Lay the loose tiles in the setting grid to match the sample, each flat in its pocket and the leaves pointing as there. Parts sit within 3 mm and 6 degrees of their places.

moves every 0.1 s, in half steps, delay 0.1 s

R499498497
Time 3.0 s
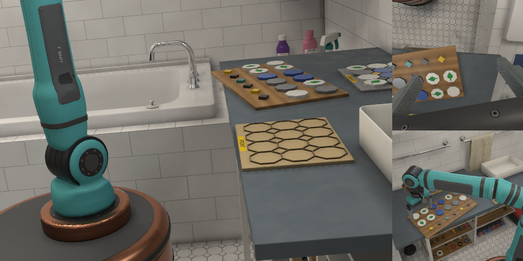C518 R495535706500600500470500596110

R506506494
R517518484
R535540475500496500500
R549566465500488500480
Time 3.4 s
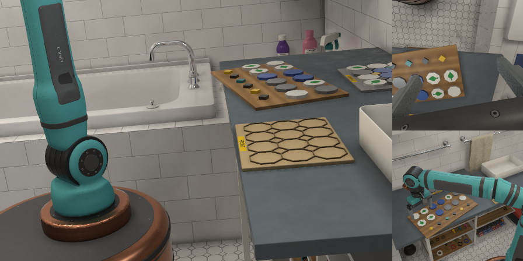C518 R498538704500600500470500595110

R556588461500476500500
R556600460501466498479
R551606462501458498500
R547610465501456498479
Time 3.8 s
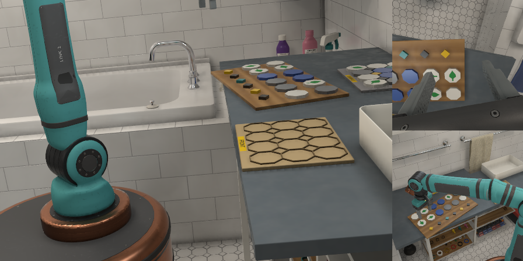C518 R508556698500600500452500588070

R543614471500456500500
R538616474500456500479
R531618478500456500500
R524616481501454498500
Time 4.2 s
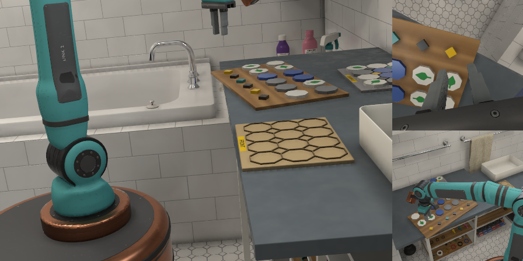C518 R516577693499600500430500571029

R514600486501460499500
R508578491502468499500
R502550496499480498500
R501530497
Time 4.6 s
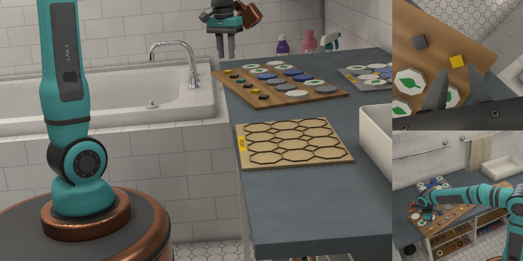C518 R518593691500600500416500554029

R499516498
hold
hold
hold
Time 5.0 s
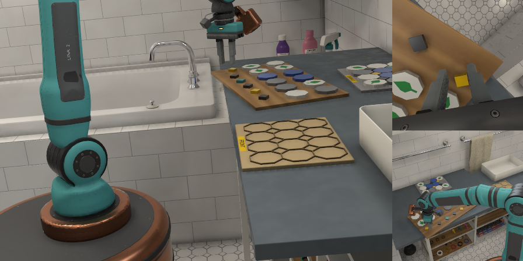C518 R518595691500600499415500553029

hold
hold
R499496498
hold
hold
R499496498
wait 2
R498498501
R507502515
R515508528
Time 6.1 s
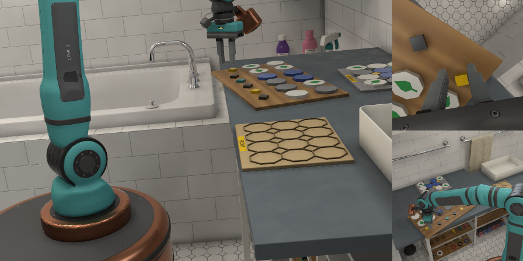C518 R518595692500600500415500553029

R519512533
R515512528
R510514515
R504518507
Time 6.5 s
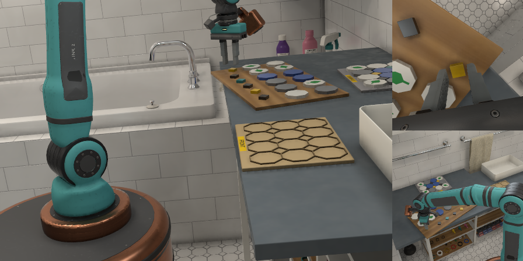C518 R521598697500600499415500553029

R500522500
R499520498
R499514498
hold
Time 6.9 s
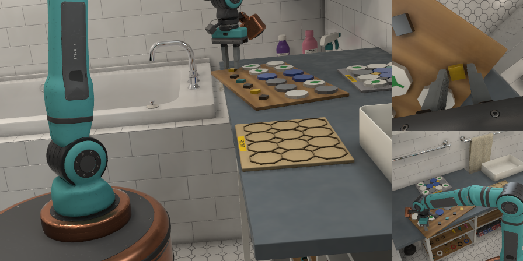C518 R522602697500600499415500553029

R499500498
R499498498502500499472
hold
hold
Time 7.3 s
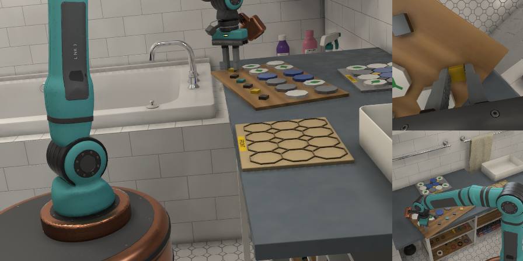C518 R522602698500600500415500553021

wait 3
R498478497
R500462488
R502456454500502500500
R506464416
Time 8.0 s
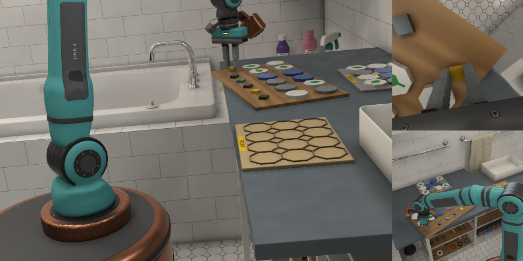C518 R522598696500600500415500553021

R509474383500504500500
R510482368500504500500
R508488363500504500500
R510490364498504501500
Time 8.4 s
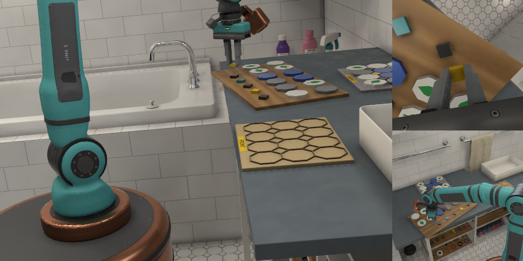C518 R524594676500600501417499555021

R509492363497506499500
R510492362497506499500
R509494362497506500500
R510496363
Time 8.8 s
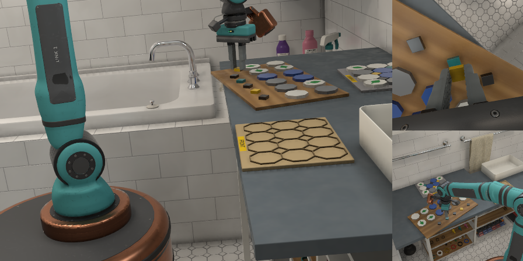C518 R525593655500600501418499558021

R511496363497504500500
R511496363499506498500
R510496363
R510498361497506500500
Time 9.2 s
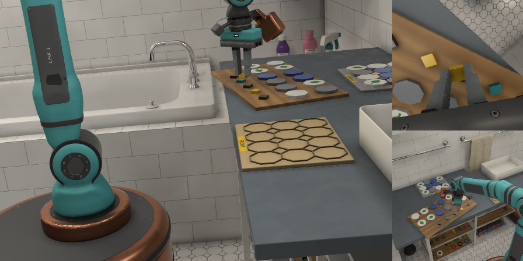C518 R527592627500600501421499561021

R509498363
R510498362497506500500
R510498363
R509500363497506500500
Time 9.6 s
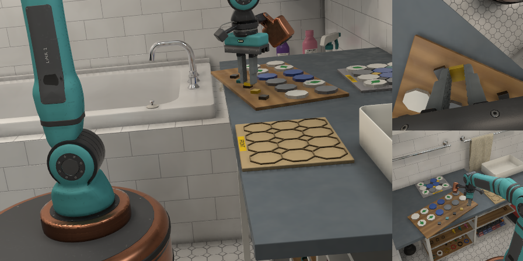C518 R529592602500600501423499563021

R511500363
R511500362497506500500
R510500362
R509502362498506501500
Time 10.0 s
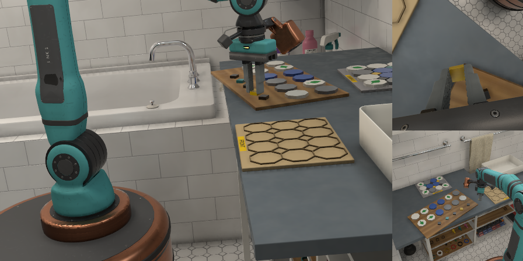C518 R531593578500600501425500566021

R509502363
R510504365497506500500
R511504365
R510506365497506500500
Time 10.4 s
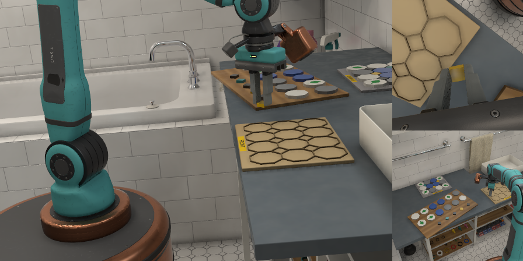C518 R533593556500600501427499568021

R509508376
R508510390499506501500
R505510417
R505510442499504499500
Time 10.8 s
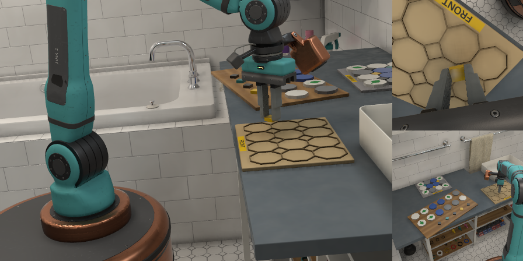C518 R535595531500600501429499571021

R503510469
R500508486
R499506496
hold
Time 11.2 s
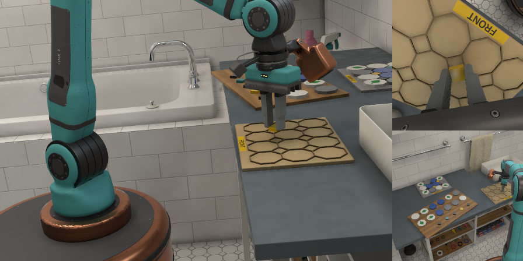C518 R536597525500600500430500571021

hold
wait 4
R499498504
hold
hold
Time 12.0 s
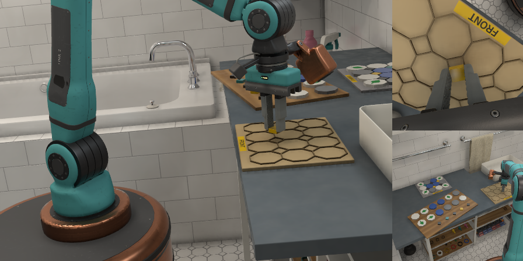C518 R536598525500600500430500571021

hold
R497502497
R497508494
R499516496
R499520499
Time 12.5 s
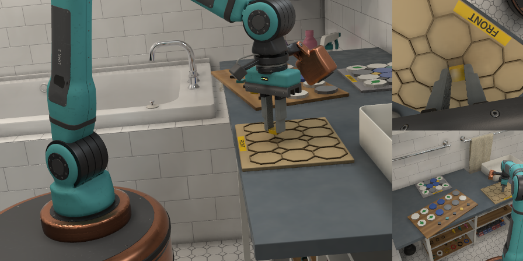C518 R536599525500600500430500571021

R497518500
R497512500
R497506500
R499502501500500500514
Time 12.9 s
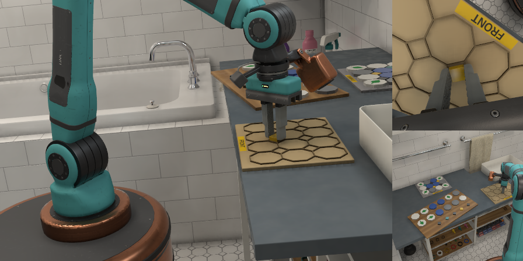C518 R536602525500600500430500571021

R499500501
hold
hold
hold
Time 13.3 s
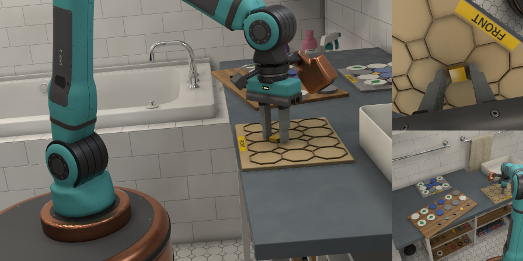C518 R536603525500600500430500571035

hold
R497478503
R497460511
R496450544500498500500
R495454579
R492464608500494500500
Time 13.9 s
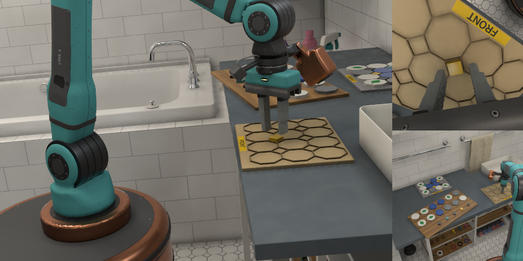C518 R535598527500600500430500571035

R490472617500494500497
R491480622500492500500
R492484624501492499500
R492486626501492499500
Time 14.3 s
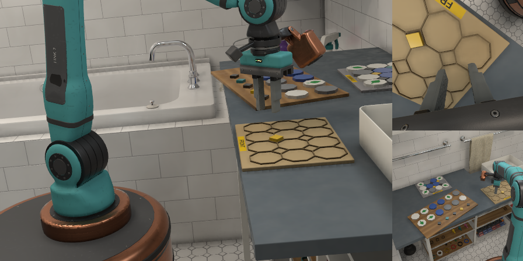C518 R534592550500600499427500568032

R491490624501492499497
R493490624501492501500
R491494624501492502500
R491494626503492500500
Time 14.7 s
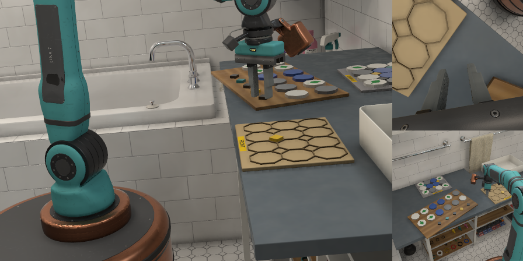C518 R533591570500600499424500565029

R492496626502494499500
R490496626502494499500
R492498626502492499500
R492498625503492500500
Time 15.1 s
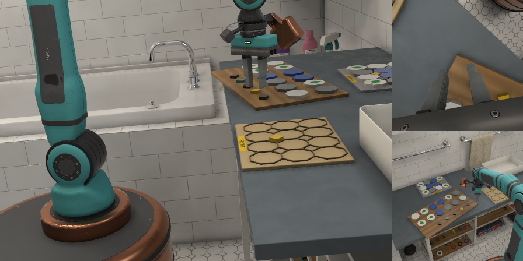C518 R532590595500600499421500561029

R492500626503492500500
R492502625503492500500
R491506625502492499500
R492508622502492499500
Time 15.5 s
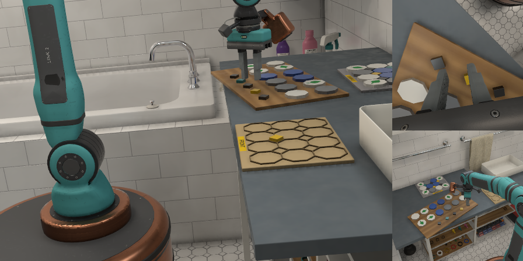C518 R531591617500600500418500557029

R493510618502492499500
R496512596
R496512569503496501500
R498514539
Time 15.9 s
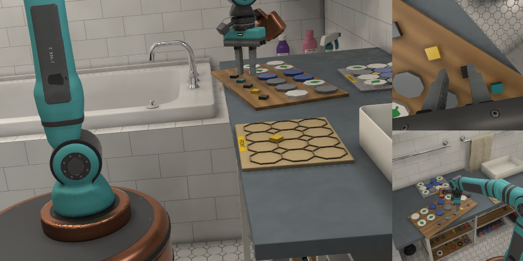C518 R530593637500600499415500553029

R498512520
R499508506500500500500
hold
hold
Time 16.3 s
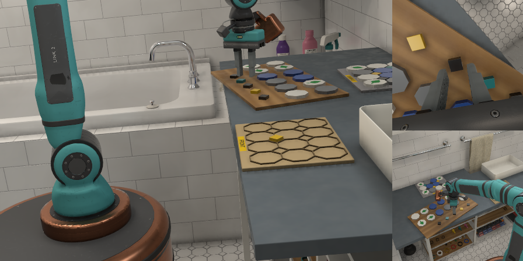C518 R529595641500600500415500552029

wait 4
R499498498
hold
hold
hold
R499516498500494500500
R501532497500490500500
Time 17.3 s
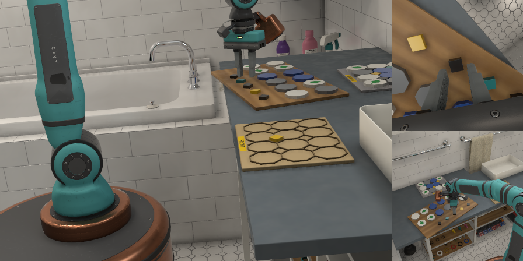C518 R530596640500600500414500552029

R501538497
R499528498
R497514499
hold
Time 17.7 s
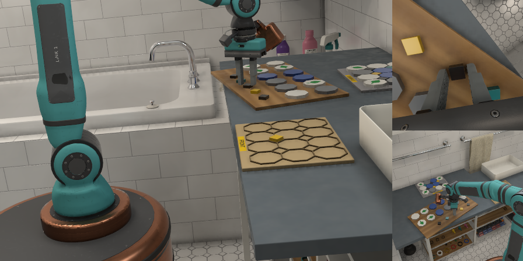C518 R530602640500600500413500549029

hold
R497498499500500500472
hold
hold
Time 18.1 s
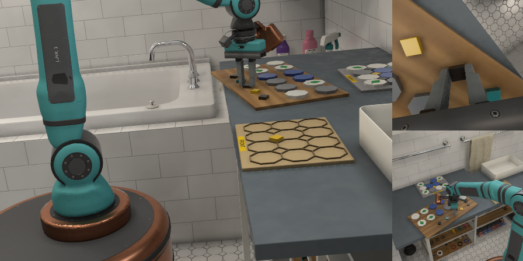C518 R530602640500600500413500549021

hold
R500498500
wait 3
R499478498
R499462489
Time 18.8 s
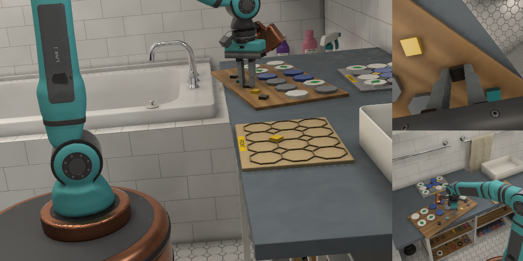C518 R530602640500600500413500549021

R500456459
R503466423500504500500
R505478394500508500500
R506486384500510500500
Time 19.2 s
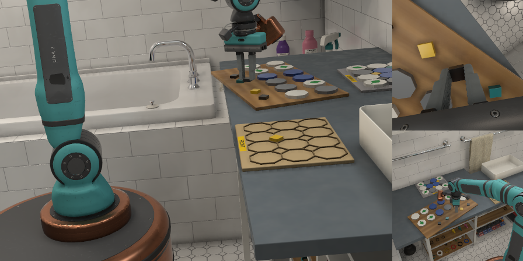C518 R530596634500600500413500549021

R505490379499510498500
R506492379497510499500
R505494378497510499500
R506496379498510501500
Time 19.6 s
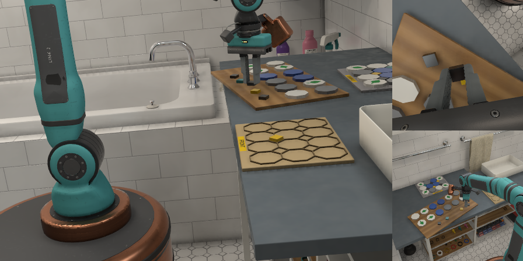C518 R532594610500600501417500555021

R506498377498510501500
R507498378497510500500
R506500379497510500500
R504500379497510500500
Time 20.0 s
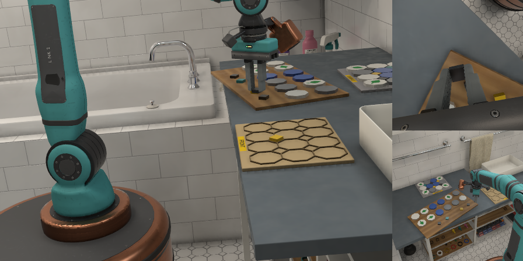C518 R533594588500600501420499560021

R505502379497510500500
R506502380497510500500
R507504380498510501500
R505506380498510501500
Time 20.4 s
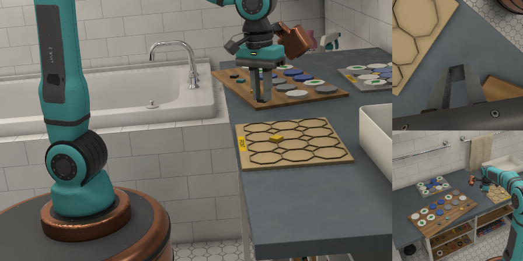C518 R534594566500600501424500565021

R506510386500510500500
R505512395499510499500
R504512419497508500500
R502514445497506500500
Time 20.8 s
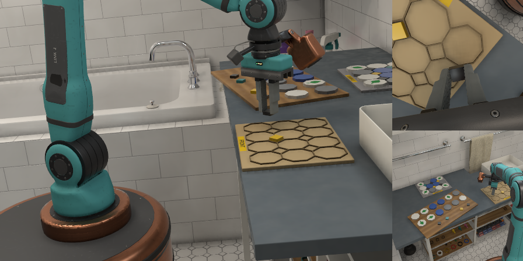C518 R536596546500600501429499570021

R501512470
R500510486
R499506496
hold
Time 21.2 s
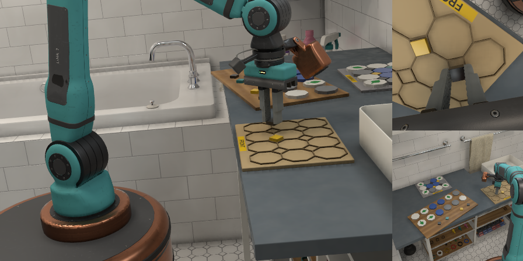C518 R536599540500600500430500571021

hold
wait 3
R497496503
hold
hold
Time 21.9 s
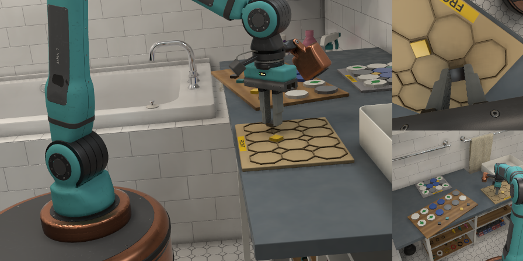C518 R536599540500600500430500571021

hold
R499506501
R497516500
R497518500
R497514500
